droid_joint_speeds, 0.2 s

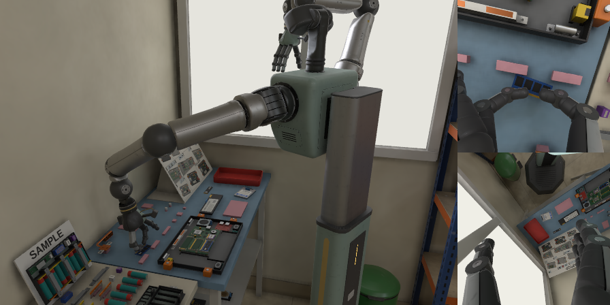R joints 0 146 60 121 -84 73 70, 292 -178 604, 0 0 -100, 0 100 0, 126, tips 0 -75 145, 23 74 147, 0 74 147, -23 74 147. L joints 62 71 -92 74 -71 8 39, 376 536 19, -21 -15 -97, -59 80 0, 14, tips 0 17 131, 23 -102 129, 0 -15 132, -23 -103 129. Torso joints 817. Base. Camera -659 1139 790, 66 -67 -34, -71 -71 0

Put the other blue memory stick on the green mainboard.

[-0.01, 0.00, 0.00, 0.00, 0.00, 0.00, 0.00, 0.00, 0.000, 0.000, 0.000, 0.000, 0.000, 0.000, 0.000, 0.000, 0.000, 0.000, 0.000, 0.000, 0.00, 0.00, 0.01, 0.01, -0.01, 0.00, 0.00, 0.90, 0.000, -0.003, -0.005, 0.000, 0.000, 0.000, 0.000, 0.005, -0.006, 0.000, 0.000, 0.000, 0.000, 0.000, 0.000, 0.00]
